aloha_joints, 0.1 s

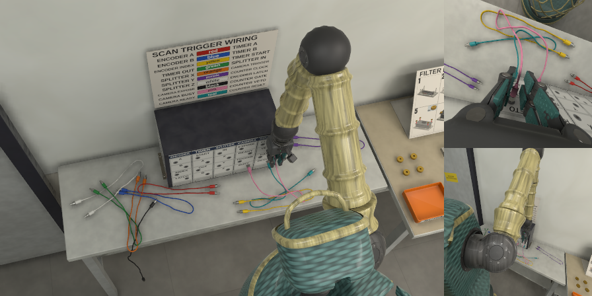R joints 142 13 -18 134 19 -5 -15, 495 -395 159, 3 -1 -100, 44 90 1, 18. Torso joints 788. Base. Camera 11 339 1729, 36 -34 -87, -65 -76 3
[2.481, 0.222, -0.317, 2.333, 0.335, -0.093, -0.264, 0.17, 0.788, 0.000, 0.000, 0.000]

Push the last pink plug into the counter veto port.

[2.495, 0.247, -0.296, 2.402, 0.335, 0.048, -0.266, 0.17, 0.788, 0.000, 0.000, 0.000]
